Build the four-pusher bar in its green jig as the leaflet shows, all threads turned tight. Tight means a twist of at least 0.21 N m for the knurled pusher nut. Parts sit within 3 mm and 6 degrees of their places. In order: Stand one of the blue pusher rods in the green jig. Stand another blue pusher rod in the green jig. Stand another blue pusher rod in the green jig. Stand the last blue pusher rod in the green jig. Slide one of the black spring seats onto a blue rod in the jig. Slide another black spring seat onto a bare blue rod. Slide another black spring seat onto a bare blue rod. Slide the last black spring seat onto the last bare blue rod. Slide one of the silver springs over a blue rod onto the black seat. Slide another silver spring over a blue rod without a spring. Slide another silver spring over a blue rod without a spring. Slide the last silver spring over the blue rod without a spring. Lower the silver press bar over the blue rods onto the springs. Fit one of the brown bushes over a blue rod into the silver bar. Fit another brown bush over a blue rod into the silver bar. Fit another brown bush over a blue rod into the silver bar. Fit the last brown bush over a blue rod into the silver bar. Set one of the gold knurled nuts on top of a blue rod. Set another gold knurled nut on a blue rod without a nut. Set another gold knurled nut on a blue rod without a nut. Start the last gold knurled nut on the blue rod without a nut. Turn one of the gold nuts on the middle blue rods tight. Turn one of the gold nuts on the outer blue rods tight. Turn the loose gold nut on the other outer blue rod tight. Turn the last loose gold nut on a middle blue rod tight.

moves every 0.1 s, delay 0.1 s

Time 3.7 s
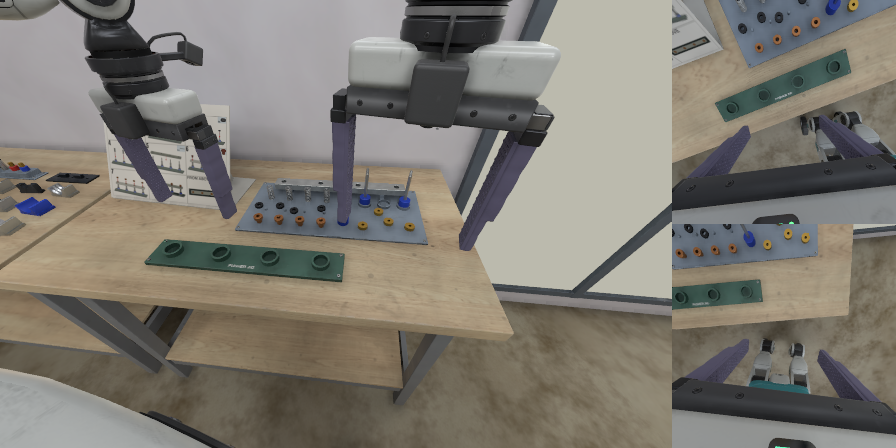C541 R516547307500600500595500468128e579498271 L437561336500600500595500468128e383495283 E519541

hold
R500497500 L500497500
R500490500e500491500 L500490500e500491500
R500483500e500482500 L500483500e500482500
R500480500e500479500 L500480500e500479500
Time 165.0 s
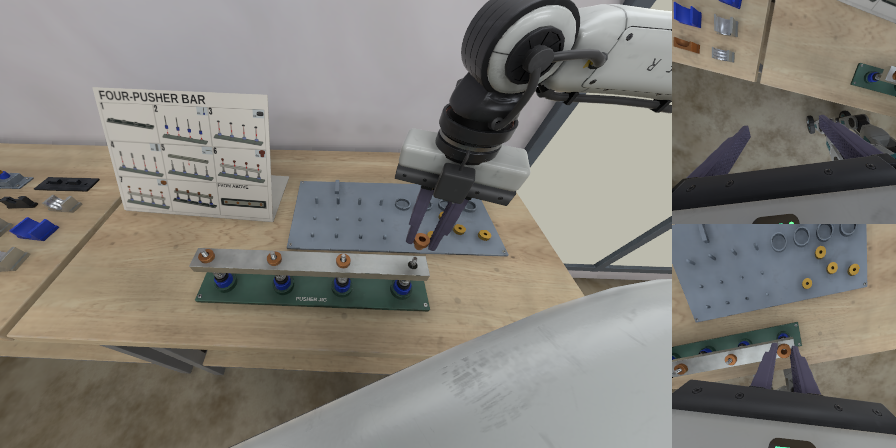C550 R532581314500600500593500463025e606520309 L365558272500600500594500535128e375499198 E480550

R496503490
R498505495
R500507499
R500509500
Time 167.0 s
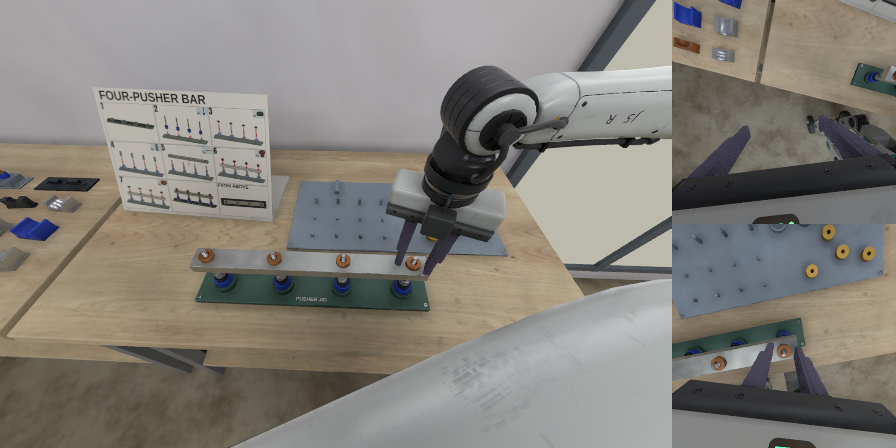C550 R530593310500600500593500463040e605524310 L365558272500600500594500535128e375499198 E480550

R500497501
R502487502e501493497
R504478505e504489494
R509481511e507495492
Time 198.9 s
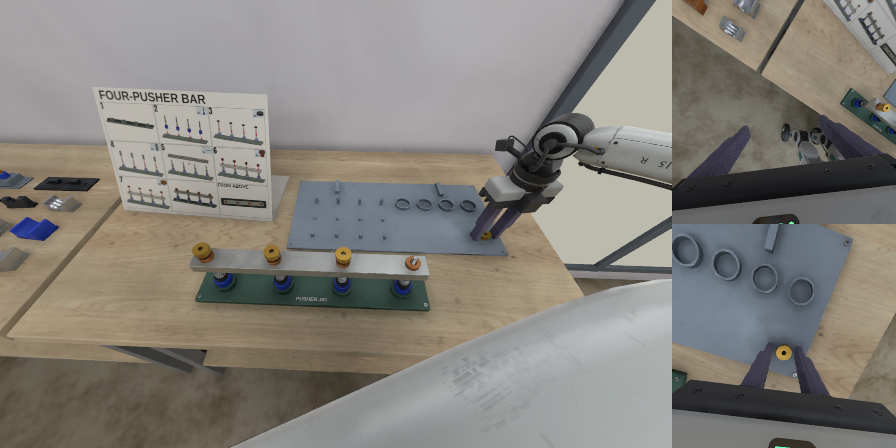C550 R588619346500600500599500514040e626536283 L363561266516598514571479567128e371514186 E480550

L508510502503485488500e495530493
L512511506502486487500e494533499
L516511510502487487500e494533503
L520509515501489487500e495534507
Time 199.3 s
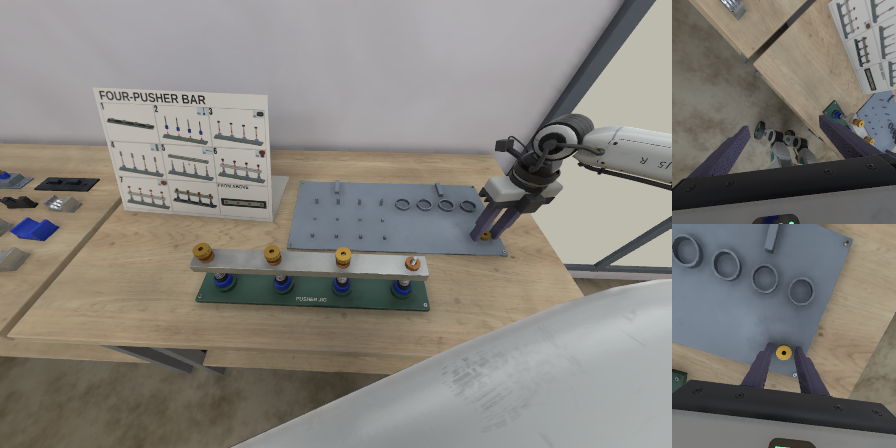C550 R588619346500600500599500514040e627536283 L369566269530592523549464579128e369528185 E480550

L524506519500491486500e493534515
L527506522499492486500e494532522
L532505525497494488500e495528528
L537503526495497490500e496524534
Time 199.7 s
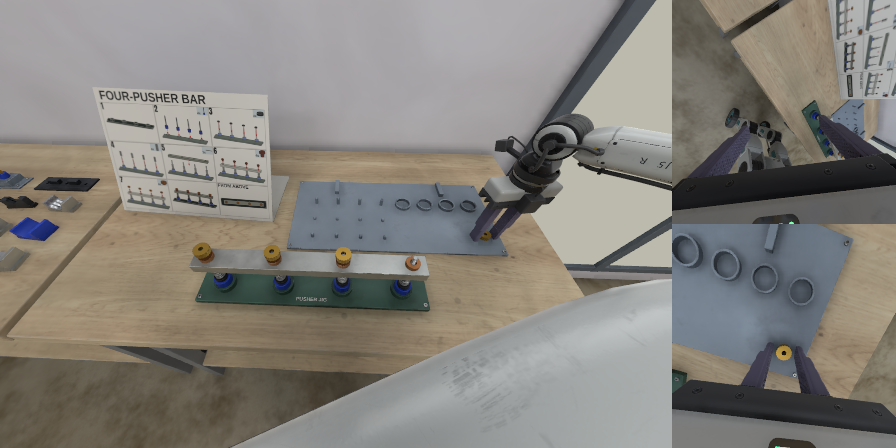C550 R588619346500600500599500514040e627536283 L381568278545585526531458585128e367542194 E480550

L540501527494498491500e498520536
L542500527493499494500e499513540
L543498526492501497500e501509544
L544494523492502499500e503503546
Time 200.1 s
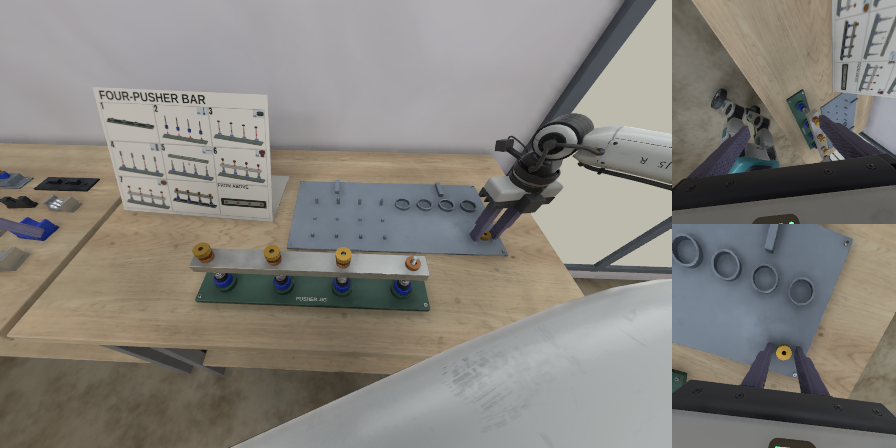C550 R588619346500600500599500514040e626536283 L399569290553583517527465590128e366549213 E480550

L543491521493502502500e505496545
L541490518493501505500e506488542
L539489515493501507500e508482541
L536489512494501509500e510481538
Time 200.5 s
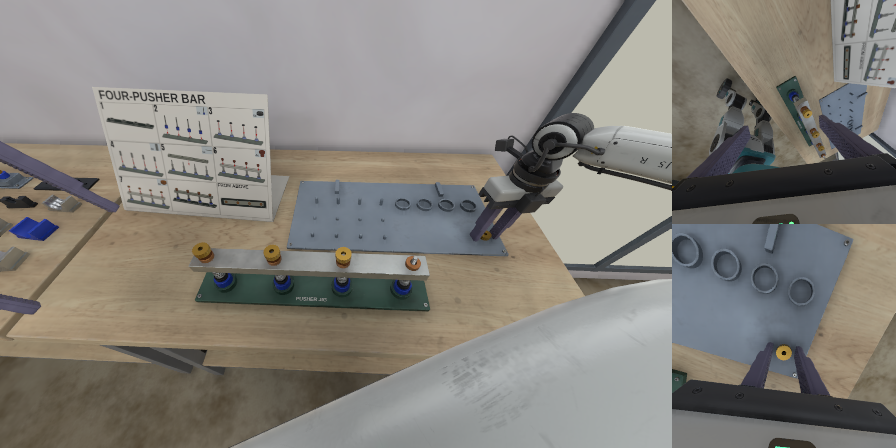C550 R588619346500600500599500514040e626536283 L417564298547588505531478592128e369544233 E480550

L532490509496500511500e512479535
L528491506497499513500e513476532
L524492504497499513500e514474527
L520493504498498513500e515474525
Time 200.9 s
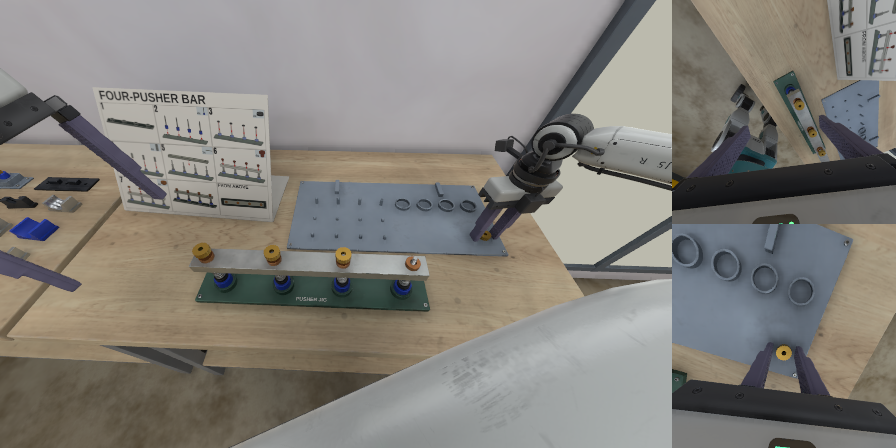C550 R588618346500600500599500514040e626536283 L430560302529596499534491594128e374533248 E480550

L516493503499498512500e514476520
L512494502500498512500e513475515
L509495501500497511500e512479512
L507494501501497509500e511482510
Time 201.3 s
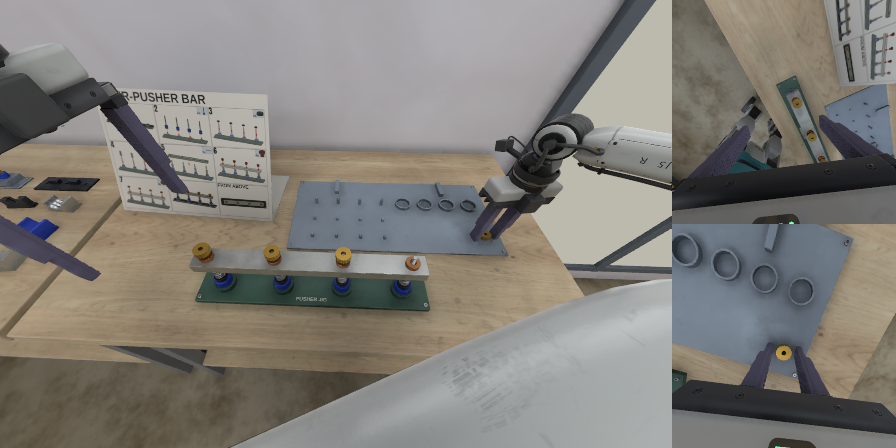C550 R588619346500600500599500514040e626536283 L436558303510599499531498595128e381523255 E480550

L505496501501498507500e509485507
L503497501501498506500e507488505
L503498501500499504500
L501499500500500502500
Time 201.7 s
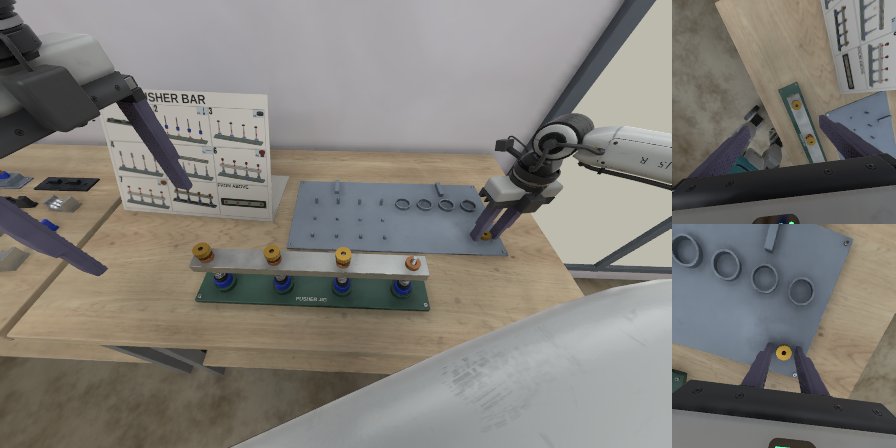C550 R588619346500600500599500514040e626536283 L438556303501600500528500596128e384518258 E480550

L500500500
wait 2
R500500500500500500460 L500500500500500500460
L500500500500500500460
L500500500500500500460
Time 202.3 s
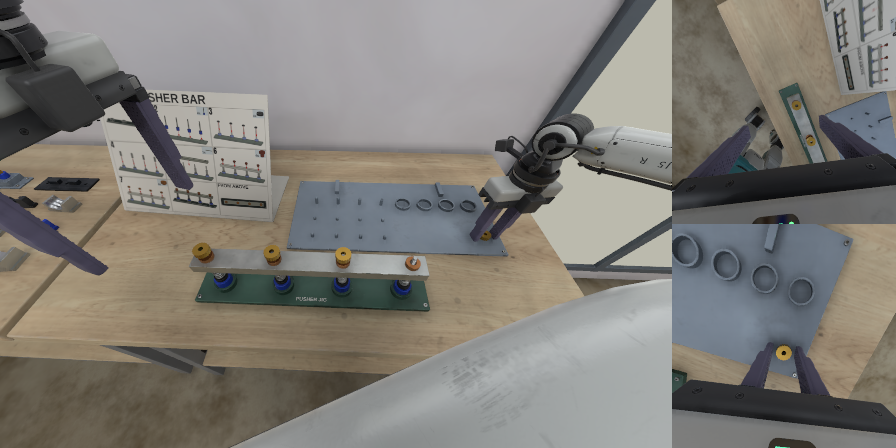C550 R588619346500600500599500514040e626536283 L438556303500600500528500596128e384517258 E480550

hold
L500500500500500500460
L500500500500500500460
L500500500500500500460
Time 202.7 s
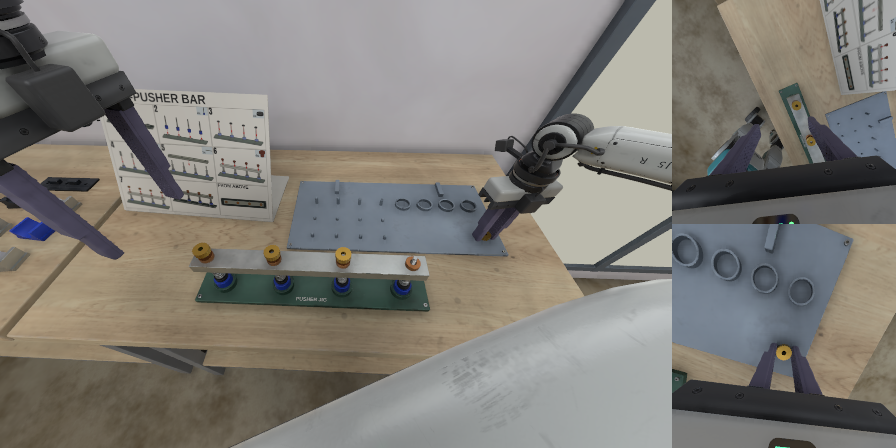C550 R588619346500600500599500514027e626536283 L438556303500600500528500596088e384517258 E480550

L500500500500500500460
L500500500500500500460
L500500500500500500468
hold
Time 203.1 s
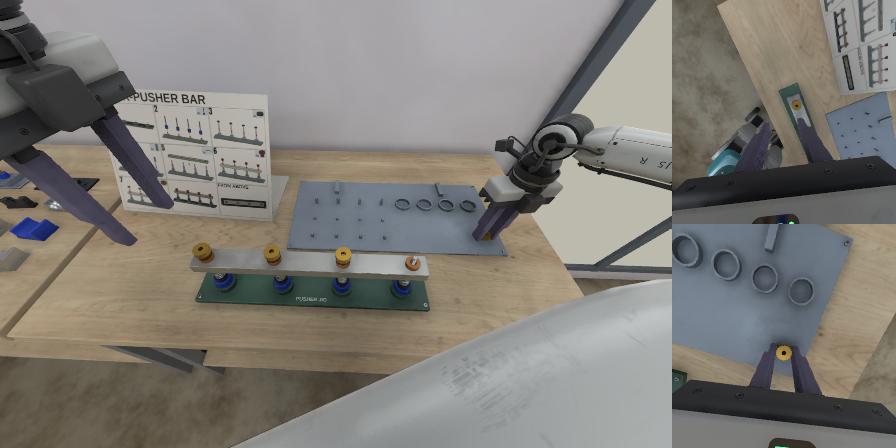C550 R588619346500600500599500514027e626536283 L438556303500600500528500596048e384517258 E480550

hold
hold
hold
hold
hold
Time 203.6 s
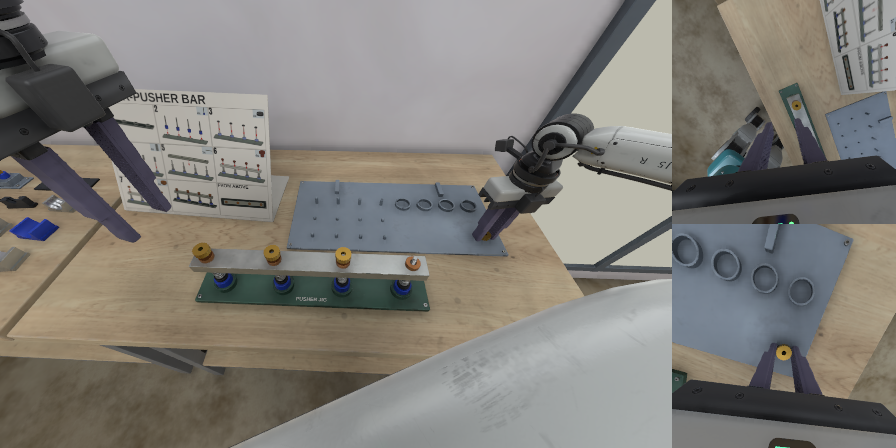C550 R588619346500600500599500514027e626536283 L438556303500600500528500596040e384517258 E480550

R499497499500499499500 L502501500
R494485497500497499500 L508504502500502500500e504493502
R486474493500494500500 L517509505500504500500e508488504
R476470486499488501500 L528518508500507500500e514487510
R467470482499484500500 L537527511500510500500e519496518
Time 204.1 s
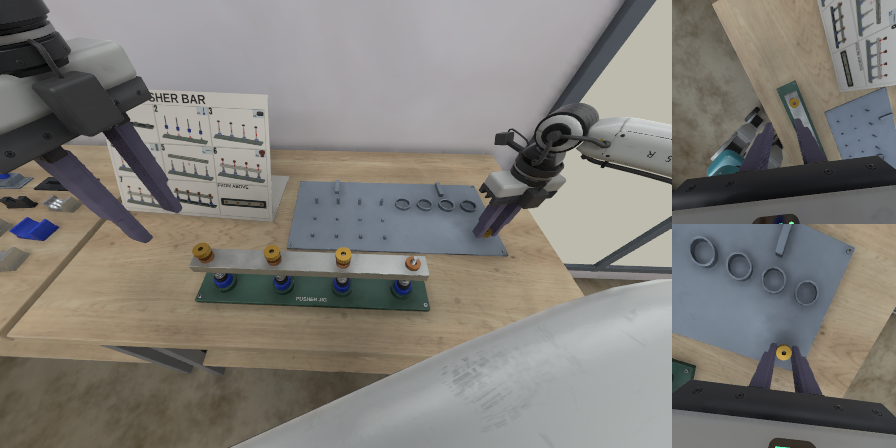C550 R584611343500600501598500521027e627535282 L443559305500600500532500595040e388513261 E480550

R460472479499481500500 L541532512501511500500
R456475476499479500500 L541533512501510500500
R454476475500478500500 L536529511500509500500
R453477474500477501500e487495524 L529524509500508499500e513506511
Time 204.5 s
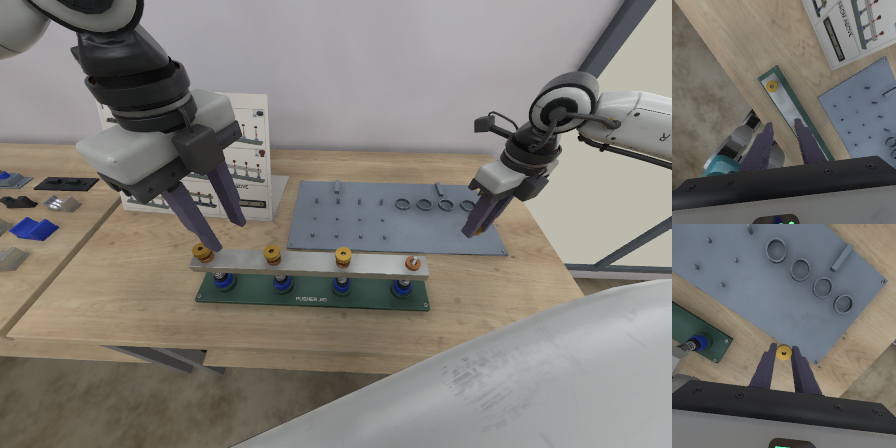C550 R566599333501600500587499549027e624535288 L461573310499600500547501588040e399517272 E480550

R452478474499477501500e483492529 L521517506501506499500e512509510
R451477474499477500500e477490534 L513510504e509509508
R452479474499477500500 L506505502500501500500
R455481475499478501500
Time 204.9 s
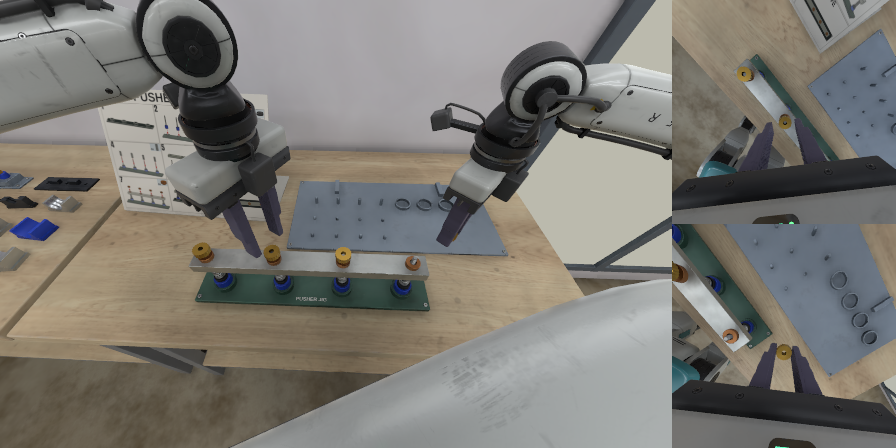C550 R545589322501600501564499576027e614531303 L469580312499600500553500585040e404520275 E480550

R461485478499481501500
R468490483499485501500
R477497488499489501500 L500500500
R486502493500494500500
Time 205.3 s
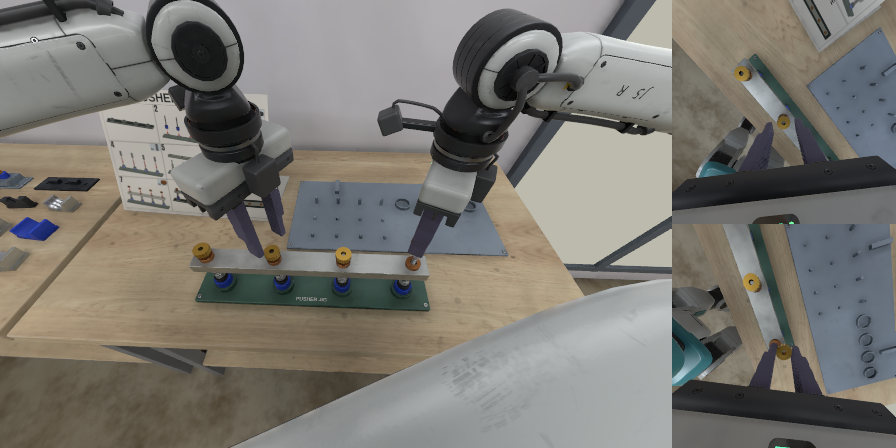C550 R529583313500600500542500591027e602527314 L469580312500600500553500585040e404520275 E480550

R494502497500497500500
hold
R500500500
hold
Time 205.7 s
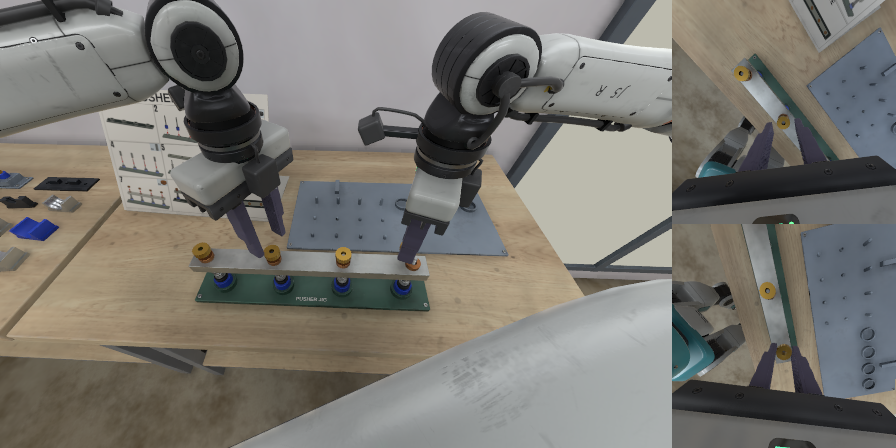C550 R526584312500600500538500593027e600528315 L469580312500600500553500585040e404520275 E480550

hold
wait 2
R506500498 L500511499
R512501495e513498490 L501522499500499500500
R510503496 L501522499
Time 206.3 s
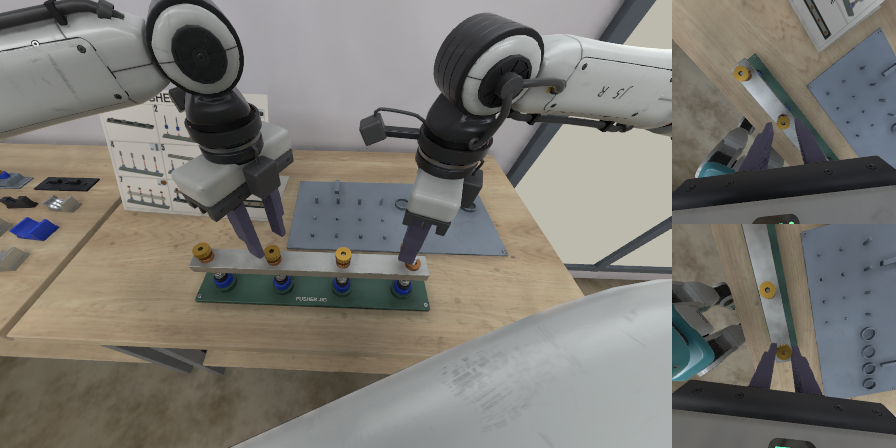C550 R528584311500600500538500593027e603527313 L469583312500600500553500585040e403522276 E480550

R504505498 L501515499
R501506499 L499508499
R500506500
R500506500
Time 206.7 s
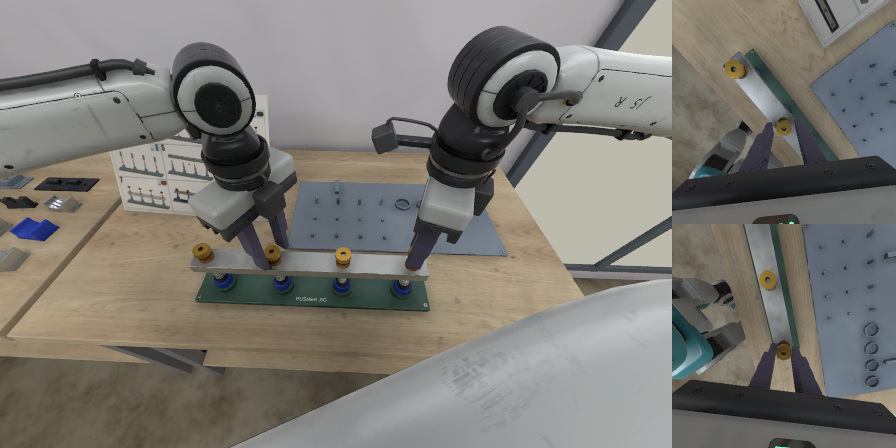C550 R530586310500600500538500593027e604528312 L469589312500600500552500585040e403525276 E480550

R500506500
R500506500
R500504500
hold
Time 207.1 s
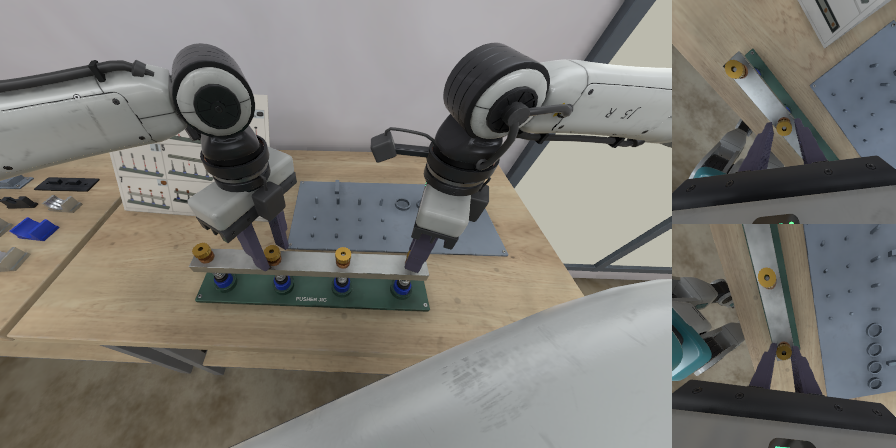C550 R530589310500600500538500593027e604529312 L469589312500600500552500585040e403524276 E480550

hold
R500500500
hold
hold
hold
R500500500500500500504 L500500500500500500482
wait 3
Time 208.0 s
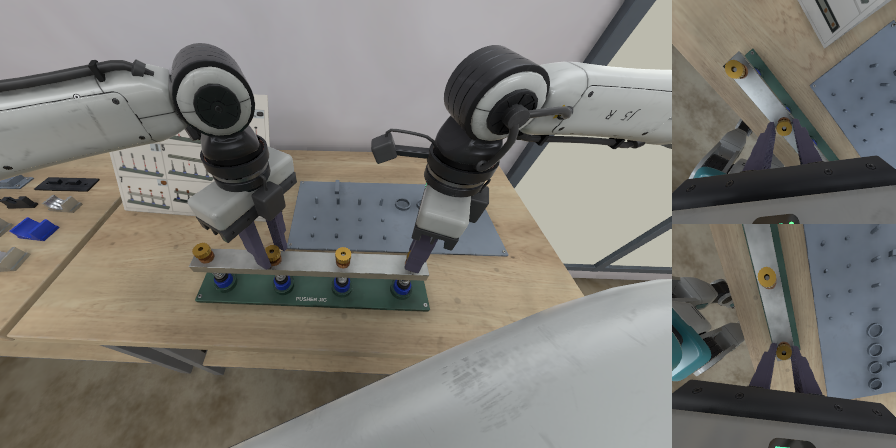C550 R530589310500600500538500593027e605529312 L469589312500600500552500585028e403524276 E480550

L500500500
hold
R500500500500509500500 L500500500500508500493
R500501500500530500500 L500501500500529500504
R500501500500547500500 L500501500500547500500
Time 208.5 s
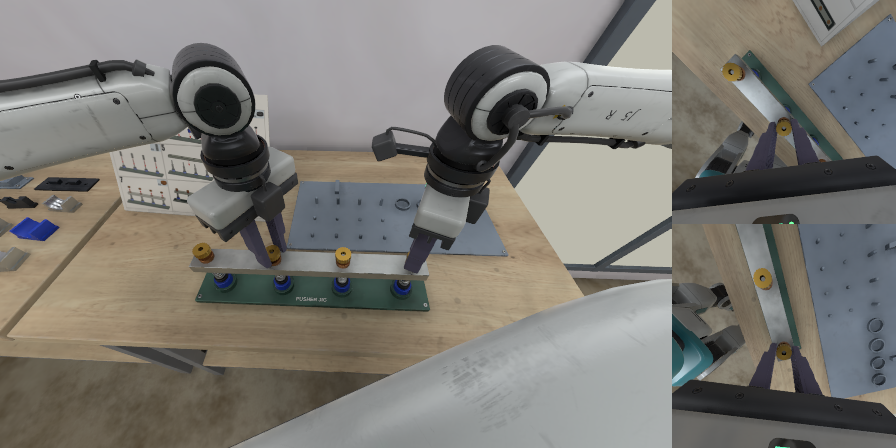C550 R530589310500600500556500583027e605529312 L469589312500600500568500573027e403525276 E480550

R500501500500553500500 L500501500500554500500
R500501500500554500500e500496499 L500501500500555500500e499503500
R499501500500555500500 L500501500500554500500
R499501500500555500500 L500501500499554500500
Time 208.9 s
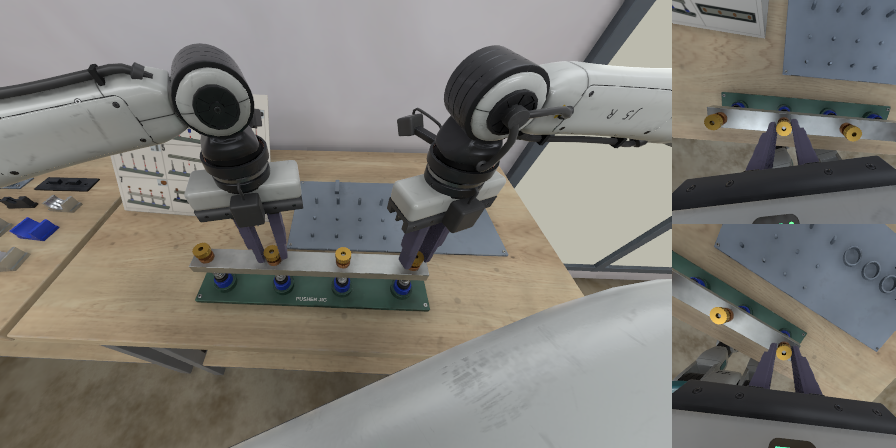C550 R530589310500600500599500515027e605528312 L469589312500600501600500500028e403527276 E480550

R500501500500554500500 L500501500499554500500
R500501500500554500500e501497499 L500501500500555500500e501502501
R500501500500555500500 L500501500500555500500
R499501500500555500500 L500501500500554500500
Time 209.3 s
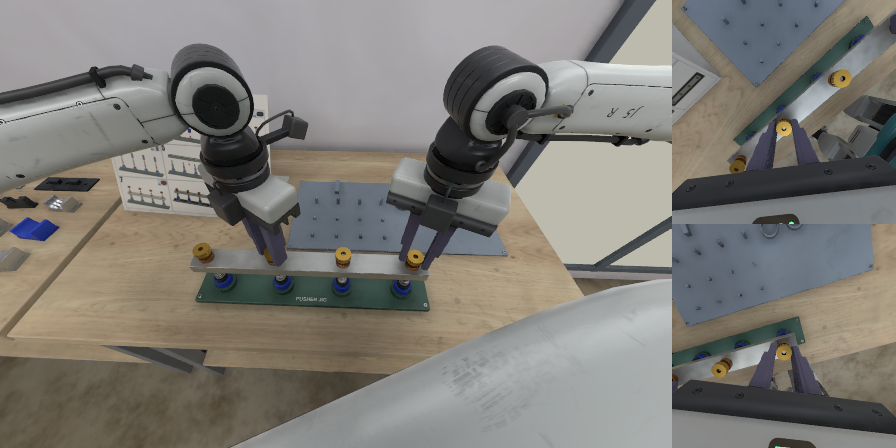C550 R530589310501600500578500437027e605527312 L469589312500600500567500426028e403529276 E480550

R499501500500554500500 L500501500500554500500
R499501500500554500500e501497499 L500501500500555500500e500501501
R500501500500554501500 L500501500500555500500
R500501500500554500500 L500501500500554500500
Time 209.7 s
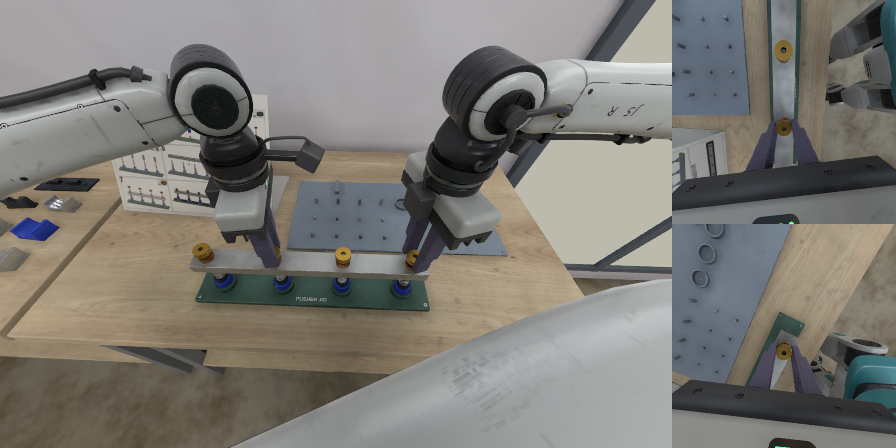C550 R530589310500600500507500400027e605527311 L469589312500600500491500400028e403530276 E480550

R499501500500555500500e499497500 L500501500500554501500
R499501500500555500500 L500501500500554501500
R500501500500554500500 L500501500500554500500
R500501500500554500500e501497499 L500501500500555500500e501500500
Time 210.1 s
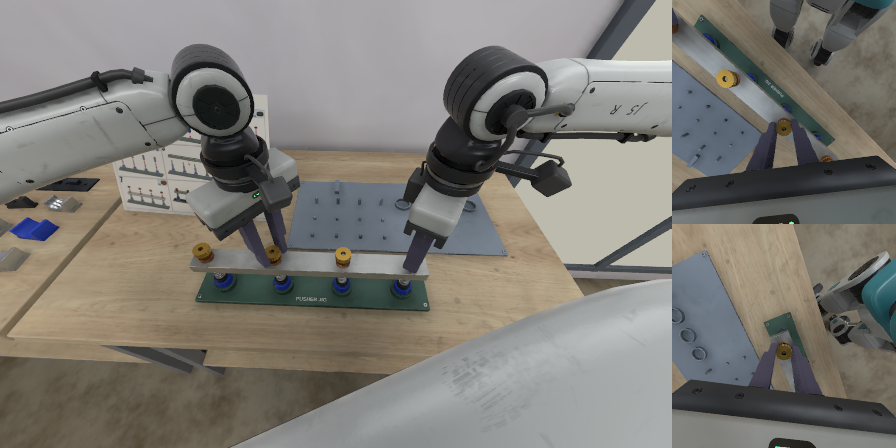C550 R530589310500600500431500427027e605526311 L469589312500600500421500439028e403532277 E480550

R499501500500555500500 L500501500500555500500
R499501500500555500500 L500501500500554500500
R499501500500554500500 L500501500500554501500
R500501500500554500500e499496499 L500501500500555501500
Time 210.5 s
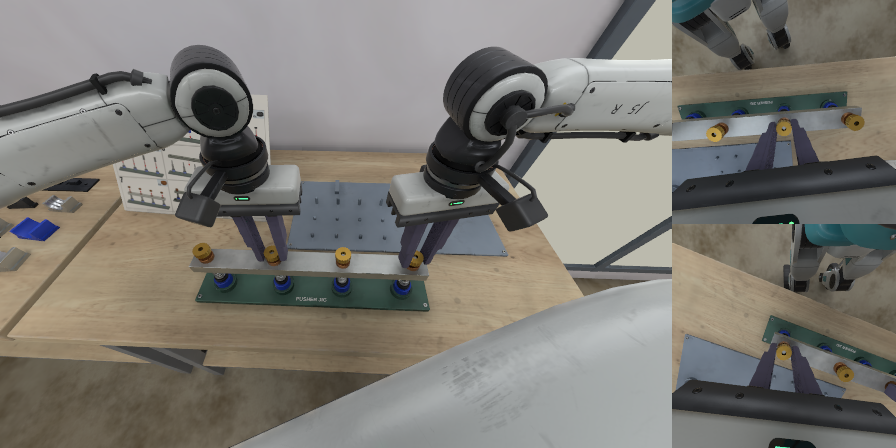C550 R530589310500600500400500502027e605525311 L469589312500600501402500517028e403532277 E480550

R500501500500554500500 L500501500499555500500
R500501500500546500500 L499501500499546500500e500500500
R500501500500525500500 L500501500500524500500
L500501500500507500500
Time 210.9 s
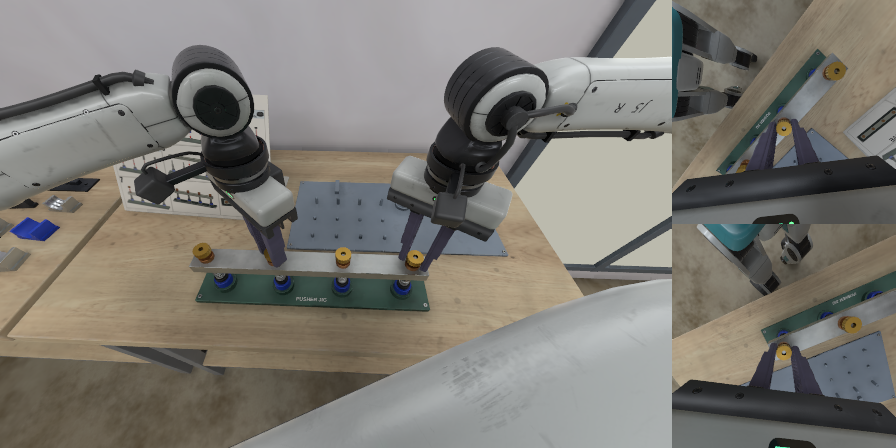C550 R530589310500600500420500560027e605524311 L469589312500600500431500572028e403533277 E480550

hold
hold
R499501500500500500510 L500500500500499500510
R499500500500496500508 L500500500500496500508
R500500500500476500500 L500500500500477500500
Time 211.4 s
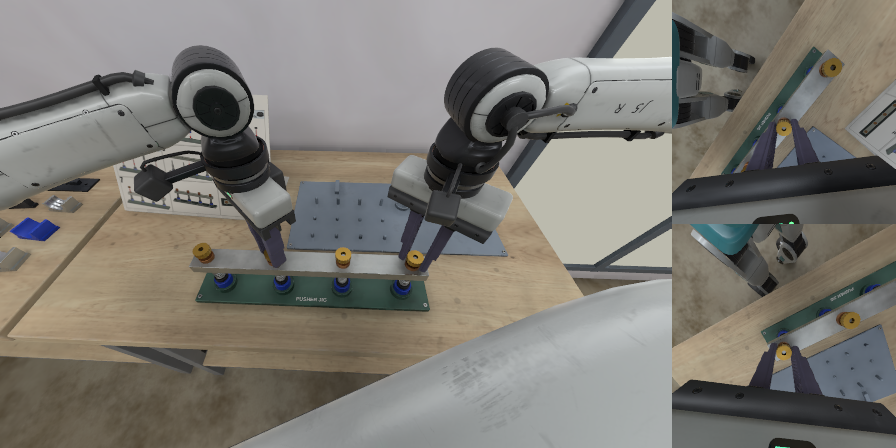C550 R530589310500600500421500561027e605524311 L469589312500600500431500572028e403533277 E480550

R500500500500456500500 L500500500500456500500
R500500501500447500500e500501500 L500499500500447500500e500496500
R500500501500445500500 L500500500500446500500
R500500500500445500500 L499500501500445500500
